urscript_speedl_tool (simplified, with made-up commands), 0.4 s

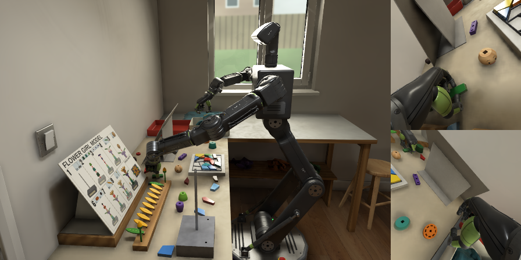R 41 472 1778, -1 100 0, -98 -1 -22, 21, tips 16 21 107, 17 72 108, 6 43 74, -10 40 66, -22 39 60. L -212 667 1274, 0 100 0, 25 0 -97, 9, tips 18 -30 107, 18 -63 108, 7 -44 66, -9 -40 59, -21 -39 53. Base. Camera 1438, -1 31 95, 100 2 0

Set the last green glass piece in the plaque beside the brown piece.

right: speedl(in_tool([0.000, 0.001, 0.000, 0.00, 0.00, 0.00]), a=5)
right: rq_move(198)
right: set_thumb([0.000, 0.000, 0.000])
right: set_index([0.000, 0.000, 0.000])
right: set_middle([0.000, 0.000, 0.000])
right: set_ring([0.000, 0.000, 0.000])
right: set_little([0.000, 0.000, 0.000])
left: speedl(in_tool([0.021, -0.008, -0.075, 0.00, 0.00, 0.12]), a=5)
left: rq_move(255)
left: set_thumb([0.000, 0.000, 0.000])
left: set_index([0.000, 0.000, 0.000])
left: set_middle([0.000, 0.000, -0.006])
left: set_ring([-0.001, -0.002, -0.003])
left: set_little([-0.001, -0.002, -0.003])
set_base([0.000, 0.000, 0.000])
